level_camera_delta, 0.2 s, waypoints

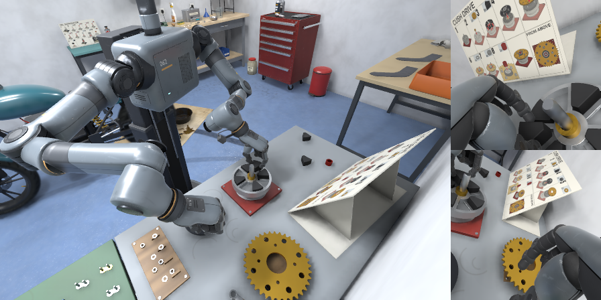R -71 479 267, 1 100 0, 98 -1 21, 20, tips 17 21 124, 26 72 125, 6 44 75, -13 40 66. L 84 562 563, 3 100 -2, -96 4 28, 12, tips 17 -27 123, 25 -66 125, 6 -45 65, -13 -42 59. Base. Camera 668, -4 66 75, 100 6 0

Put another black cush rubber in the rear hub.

R500500500500500500501t500500500i500500500m500500499r500500500 L500506500500500500488t501493499i499506498m500500500r500500501
